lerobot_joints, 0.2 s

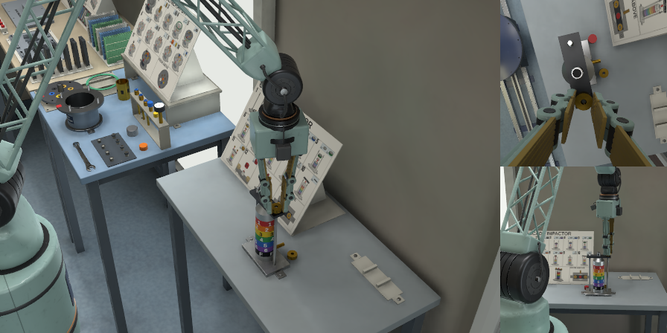R joints 24 25 115 0 40 86, 625 -272 1082, 0 0 -100, 94 -35 0, 26. Torso joints 152. Camera 6 -1200 2047, 40 68 -61, 86 -51 0
{"j1.pos": 24.5, "j2.pos": 24.9, "j3.pos": 114.8, "j4.pos": -0.1, "j5.pos": 40.1, "j6.pos": 86.3, "grip.pos": 15, "t1.pos": 151.8}

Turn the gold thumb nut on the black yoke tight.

{"j1.pos": 24.3, "j2.pos": 25.0, "j3.pos": 114.9, "j4.pos": -0.2, "j5.pos": 40.0, "j6.pos": 107.5, "grip.pos": 8, "t1.pos": 151.7}
